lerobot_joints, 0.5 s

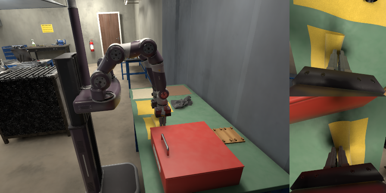R joints 0 36 35 99 0 10 -89, 398 -191 43, 0 0 -100, -100 2 0, 10. L joints -38 60 1 97 -1 22 -52, 398 -71 43, 0 1 -100, 100 -1 0, 10. Torso joints 806. Base. Camera 182 -1056 631, 12 91 -40, 99 -14 -4
{"right_j1.pos": 0.3, "right_j2.pos": 36.1, "right_j3.pos": 34.5, "right_j4.pos": 99.2, "right_j5.pos": 0.1, "right_j6.pos": 10.3, "right_j7.pos": -89.3, "right_grip.pos": 11, "left_j1.pos": -37.7, "left_j2.pos": 59.9, "left_j3.pos": 1.2, "left_j4.pos": 97.1, "left_j5.pos": -0.7, "left_j6.pos": 21.9, "left_j7.pos": -52.2, "left_grip.pos": 10, "t1.pos": 806.3, "forward.pos": 0.0, "left.pos": 0.0, "turn_left.pos": 0.0}

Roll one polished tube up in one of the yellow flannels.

{"right_j1.pos": 0.3, "right_j2.pos": 34.0, "right_j3.pos": 36.4, "right_j4.pos": 102.4, "right_j5.pos": 0.1, "right_j6.pos": 7.3, "right_j7.pos": -89.4, "right_grip.pos": 11, "left_j1.pos": -39.3, "left_j2.pos": 58.1, "left_j3.pos": 2.6, "left_j4.pos": 100.2, "left_j5.pos": -0.7, "left_j6.pos": 19.4, "left_j7.pos": -50.6, "left_grip.pos": 11, "t1.pos": 806.1, "forward.pos": 0.0, "left.pos": 0.0, "turn_left.pos": 0.0}
